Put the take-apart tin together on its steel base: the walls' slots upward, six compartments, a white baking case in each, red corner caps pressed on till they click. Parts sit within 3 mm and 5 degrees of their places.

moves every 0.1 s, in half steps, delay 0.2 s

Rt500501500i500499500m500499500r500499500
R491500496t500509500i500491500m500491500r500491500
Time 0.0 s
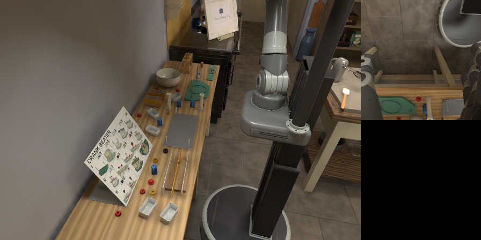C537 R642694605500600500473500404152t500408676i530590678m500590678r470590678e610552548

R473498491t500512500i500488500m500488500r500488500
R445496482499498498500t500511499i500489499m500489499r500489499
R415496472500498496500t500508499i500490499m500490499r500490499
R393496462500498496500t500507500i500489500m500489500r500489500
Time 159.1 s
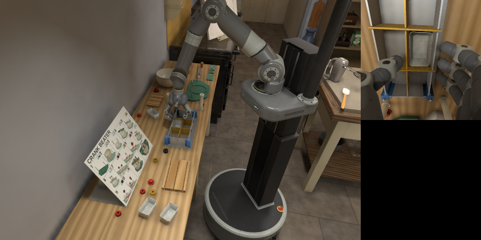C537 R502729559497600502402497518059t500458676i530540678m500540678r470540678e542569545

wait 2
R489502509500494500500
R476504522500486500500
R454506540498472501500
R433508555498460501500
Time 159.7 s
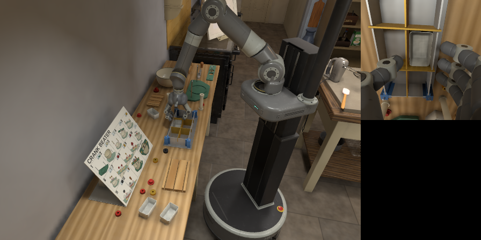C537 R500729560498600502401497514059t500458676i530540678m500540678r470540678e542571547

R421510570500452500500
R412510575500448500500
R410510576498448501500
R412510575498448501500
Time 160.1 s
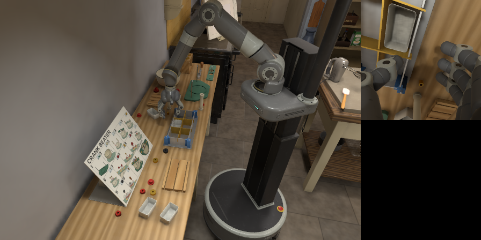C537 R485731573498600500402498482059t500458676i530540678m500540678r470540678e539581560

R417510572501450502500
R425510562501456502500
R447506544501468502500
R467504527499480503500
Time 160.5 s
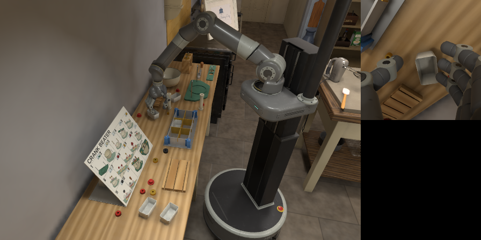C537 R466733590499600498416498447059t500458676i530540678m500540678r470540678e535597571

R484500512
R497500502501498502500
hold
hold
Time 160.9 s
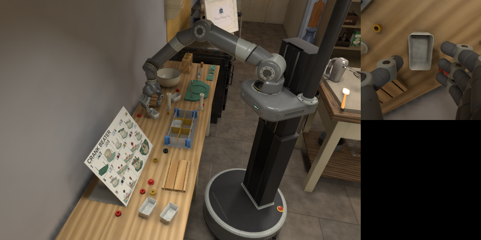C537 R460734595498600497423497436059t500458676i530540678m500540678r470540678e534602573

R499508498
R498520497500498500500
R498534497500496500500
R497540499
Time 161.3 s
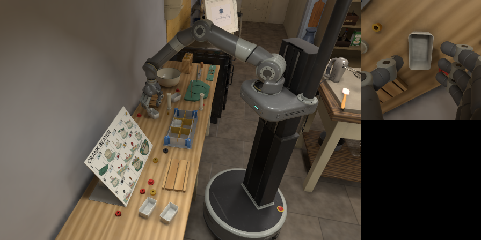C537 R460735594498600498423497436059t500458676i530540678m500540678r470540678e534604573

R500534500
R500524500
R500512500
hold
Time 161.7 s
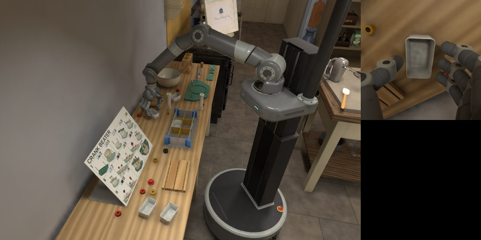C537 R460743594498600498424497435059t500458676i530540678m500540678r470540678e532609573

hold
Rt500504500i500496500m500496500r500496500
Rt500505500i500495500r500495500
Rm500495500
Rt500505500i500495500m500495500r500495500
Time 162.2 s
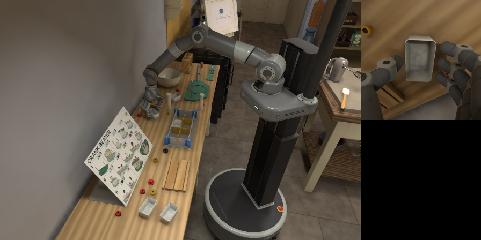C537 R460744594498600498424497435055t500460676i530538678m500538678r470538678e532610573

Rt500505500i500495500m500495500r500495500
Rt500505500i500495500m500496500r500495500
Rt500502500i500499500m500499500r500499500
Rt500505499i500499500m500499500r500499500
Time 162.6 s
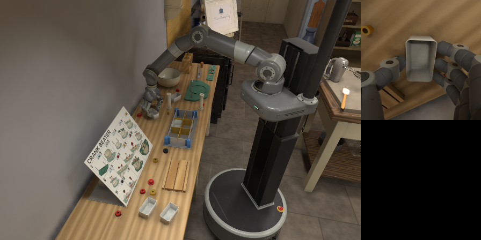C537 R460744594498600498424497435046t500464676i530533678m500533678r470533678e532610573

Rt500509498i500497499m500497499r500497499
hold
Rt500509498i500495499m500495499r500495499
hold
Ri500495499m500495499r500495499
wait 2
R503482501
R508462498500504500500
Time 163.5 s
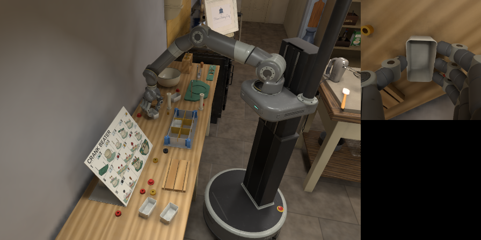C537 R460744594498600498424497435044t500465676i530533678m500533678r470533678e532610573

R528434492500516500500
R556418484500530500500
R582418480500544500500
R596432477499554498500
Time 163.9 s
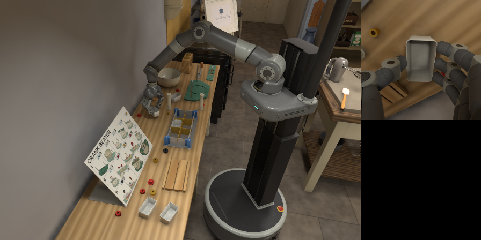C537 R464734593497600498419497441044t500465676i530533678m500533678r470533678e537594572

R587460477499548498500
R570484481499540498500
R558498483499534498500
R555504487499530498500
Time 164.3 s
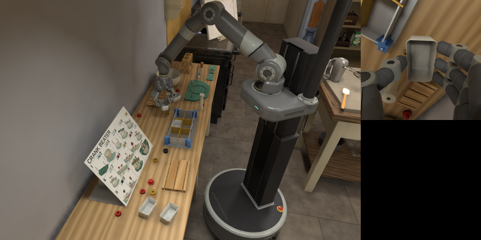C537 R483722588496600499404496474044t500465676i530533678m500533678r470533678e546576566

R570514483499538498500
R584524479501546497500
R568526482501538497500
R542522488500524500500
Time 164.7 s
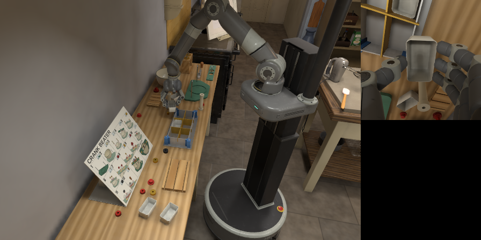C537 R497724585497600500400497502044t500465676i530533678m500533678r470533678e548570562

R518514496
R506506499499502498500
hold
hold
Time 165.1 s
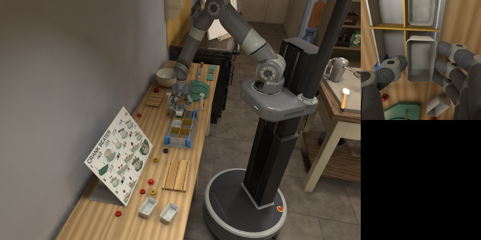C537 R506728583497600501402497518044t500465676i530533678m500533678r470533678e548570562

R500514500501500502500
R502530499502500503500
R501538497
R499534498501500502500t500507498i500496499m500496499r500496499
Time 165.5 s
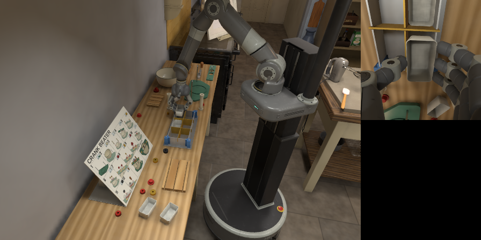C537 R506730582497600501402496518044t500465676i530533678m500533678r470533678e546573562

R500520500t500502500i500499500m500499500r500499500
Rt500499500i500501500m500501500r500501500
Rt500498500i500502500m500502500r500502500
Rt500497500i500504500m500504500r500504500
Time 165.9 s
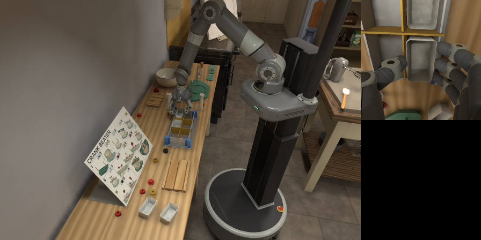C537 R506736582496600502402495518045t500465676i530533678m500533678r470533678e544576564

Rt500497500
R500500500
hold
Ri500501500r500501500
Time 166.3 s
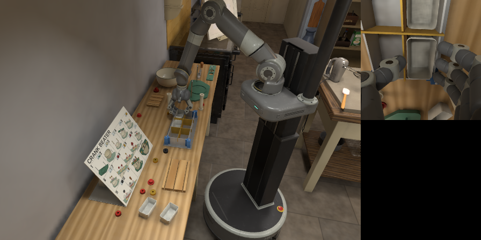C537 R506736582496600502402495518051t500462676i530536678m500536678r470536678e544576564

Rt500499500
hold
Rm500501500
hold
R500498500t500497500i500503500m500504500r500503500
R500486500m500503500
R500474500t500497500i500503500
R500468500
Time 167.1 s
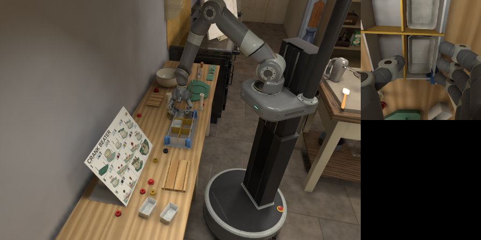C537 R506735582496600502402495518057t500459676i530539678m500539678r470539678e545575563

R502470499
R500482500
hold
hold
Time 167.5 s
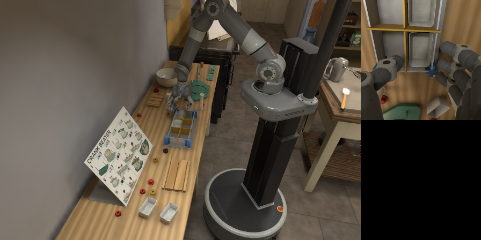C537 R506729582495600502402495518059t500458676i530540678m500540678r470540678e547571562

hold
hold
R499490510500502500500
R496476524500506500500
R492458549500512500500
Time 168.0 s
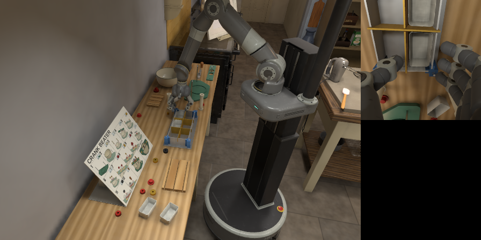C537 R506729582496600502402495518059t500458676i530540678m500540678r470540678e548570562

R491444569499518498500
R486440588497524499500
R485446598500526500500e524496532
R487464590500522500500e513508529
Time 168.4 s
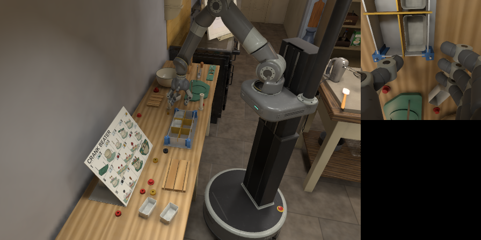C537 R504718594496600502404496529059t500458676i530540678m500540678r470540678e553567565

R488480573499518498500e501516525
R490492553499514498500e495516519
R494500544500512500500
R492514556500514500500
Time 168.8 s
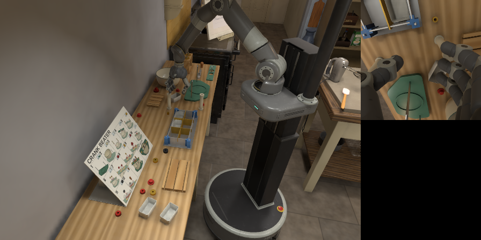C537 R501711613497600501410497544059t500458676i530540678m500540678r470540678e555569571

R488528576500520500500
R486550588500524500500
R485566591501522502500
R487574583501520502500
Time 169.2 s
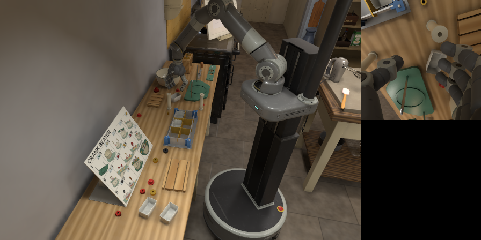C537 R499716627498600501417498555059t500458676i530540678m500540678r470540678e551580579

R490570567501518502500
R492554545503512501500
R495532526503506501500
R498514513
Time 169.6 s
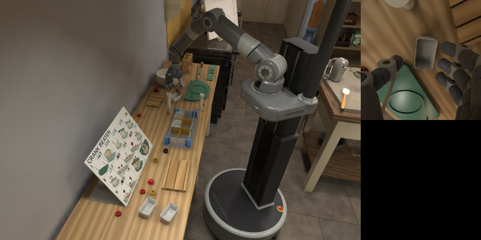C537 R496731644498600501426498567059t500458676i530540678m500540678r470540678e547598588

R500504504501502502500
hold
hold
R501508497
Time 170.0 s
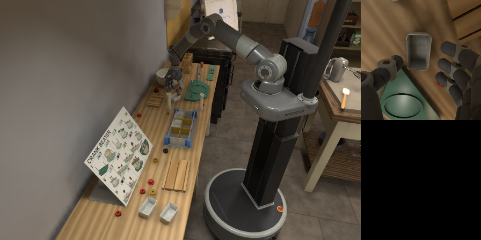C537 R496734646498600501428497569059t500458676i530540678m500540678r470540678e547600589

R503520498
R503534498
R503540498
R502534499
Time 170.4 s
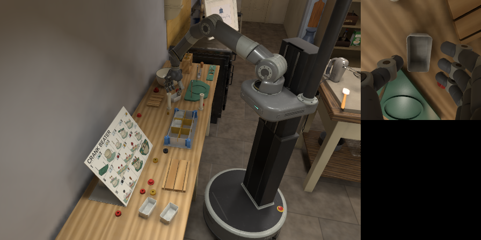C537 R496737646498600502427497569059t500458676i530540678m500540678r470540678e546603589

R502524499
R500510500
hold
R500500500
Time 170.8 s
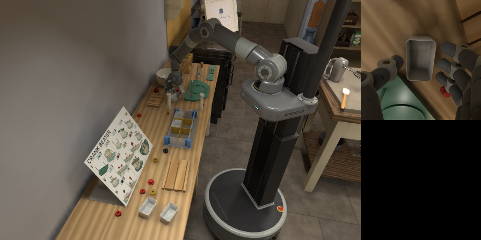C537 R497744646498600502427497569059t500458676i530540678m500540678r470540678e545607590

Rt500505500i500495500m500495500r500495500
hold
Rt500505500i500495500r500495500
Rt500505500i500495500m500495500r500495500
Rt500505500i500495500m500495500r500495500
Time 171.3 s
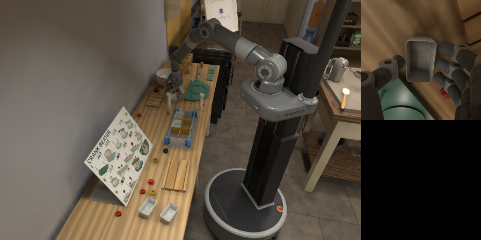C537 R497744646498600502427497569051t500461676i530536678m500536678r470536678e545607590

Rt500501500i500499500m500500501r500499500
Rt500503499i500499500m500499500r500499500
Rt500507498i500498499m500498499r500498499
Rt500509498i500496499m500496499r500496499
hold
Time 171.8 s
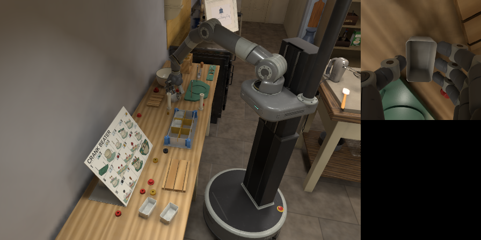C537 R497744646498600502427497569046t500464676i530534678m500534678r470533678e545607590

Rt500509498i500495499m500496499r500495499
Rm500495499
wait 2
R500482500
R500458500
R500424500
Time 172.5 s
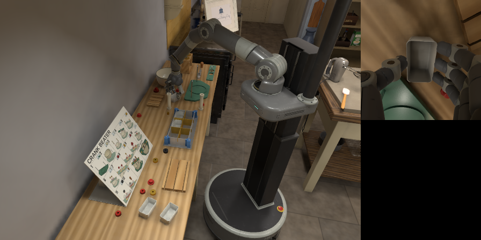C537 R496743646498600502427497569044t500466676i530533678m500533678r470533678e546606590

R502396499
R500376500
R502374496499498498500
R508390479499494498500
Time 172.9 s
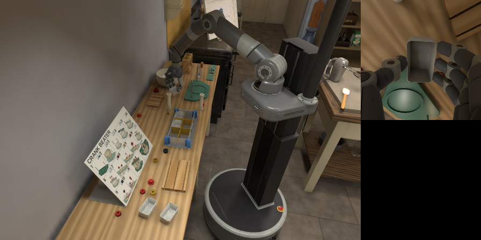C537 R496722646497600502427496569044t500466676i530533678m500533678r470533678e549591586

R515416456499490498500
R528450422499482498500
R539480392499472498500
R544496377499470498500
